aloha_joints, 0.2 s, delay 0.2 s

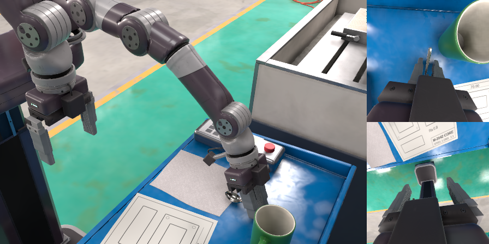R joints -15 10 24 104 0 42 15, 403 -97 1199, 0 0 -100, 0 -100 0, 94. L joints -4 88 -4 43 5 28 -9, 715 132 989, 42 -7 -90, -16 -99 1, 26. Torso joints 911. Camera 866 -413 1627, -44 67 -59, 83 55 1
[-0.073, 1.528, -0.070, 0.746, 0.089, 0.495, -0.153, 0.28, -0.265, 0.182, 0.415, 1.818, -0.001, 0.727, 0.266, 1.00, 0.911]

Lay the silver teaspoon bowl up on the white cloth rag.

[-0.073, 1.544, -0.070, 0.733, 0.088, 0.491, -0.153, 0.28, -0.265, 0.182, 0.415, 1.818, -0.001, 0.727, 0.266, 1.00, 0.911]
